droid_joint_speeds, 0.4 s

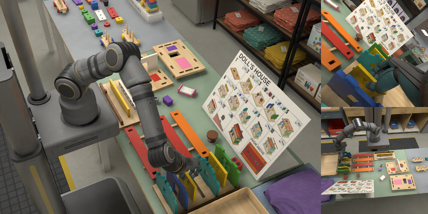R joints 44 45 -37 96 77 62 -119, 299 -403 103, 1 0 -100, 100 -1 1, 16, tips 13 25 104, 20 54 105, 5 54 105. Torso joints 578. Base. Camera -93 -981 1103, 32 64 -70, 90 -45 0

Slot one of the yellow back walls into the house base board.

[0.00, 0.00, 0.00, 0.00, 0.00, 0.00, 0.00, 0.98, 0.000, 0.012, 0.000, 0.000, -0.018, 0.000, 0.000, -0.015, 0.000, 0.000, 0.000, 0.000, 0.000]
